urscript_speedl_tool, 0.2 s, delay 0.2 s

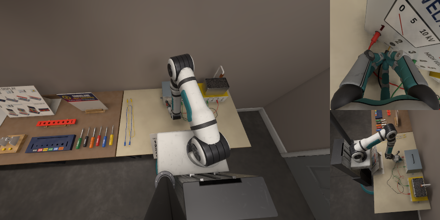R 71 940 510, -6 74 67, 97 21 -15, 6, tips 0 -11 145, 11 -4 145, 6 8 145, -6 11 146, -11 -6 146. Base. Camera 1792, 0 89 45, 100 0 0

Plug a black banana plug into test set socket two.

speedl(in_tool([0.000, 0.000, 0.000, 0.00, 0.00, 0.00]), a=5)
rq_move(255)
set_thumb([0.000, 0.000, 0.000])
set_index([0.000, 0.000, 0.000])
set_middle([0.000, 0.000, 0.000])
set_ring([0.000, 0.000, 0.000])
set_little([0.000, 0.000, 0.000])
set_base([0.000, 0.000, 0.00])
